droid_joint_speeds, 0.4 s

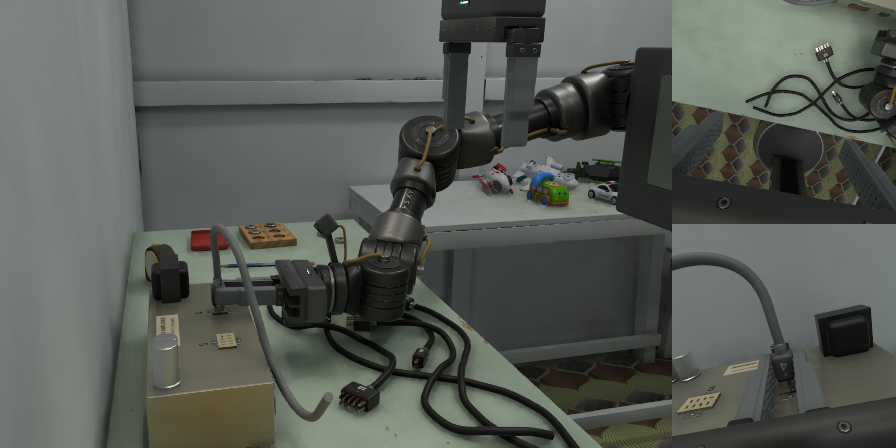R joints 79 4 -124 63 34 -64 -86, 799 -42 98, 100 0 6, 0 -100 0, 18. L joints 136 7 -128 68 -84 53 138, 574 179 330, 0 0 -100, 0 -100 0, 110. Torso joints 629. Camera 861 731 402, -25 -93 -27, -97 26 1

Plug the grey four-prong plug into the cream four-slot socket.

[0.00, 0.00, -0.01, 0.00, 0.00, 0.00, 0.00, 1.00, 0.00, 0.00, 0.00, 0.00, 0.00, 0.00, 0.00, 0.00, 0.000]
